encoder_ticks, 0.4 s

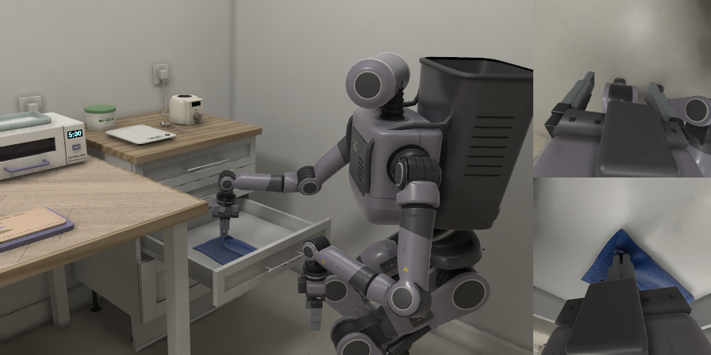R joints 38 14 -11 57 14 -90 87, 545 -334 473, 6 -6 -100, -100 -8 -5, 4. L joints 4 30 -41 118 25 -99 49, 278 179 455, 0 0 -100, 0 -100 0, 94. Torso joints 118. Camera 484 1511 1324, -5 -94 -33, -100 4 2
2481,2211,1920,2696,2211,1023,3036,4,2090,2390,1576,3392,2333,921,2602,94,118

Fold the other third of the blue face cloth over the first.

2486,2210,1919,2688,2212,1022,3035,40,2090,2390,1576,3392,2333,921,2602,94,118
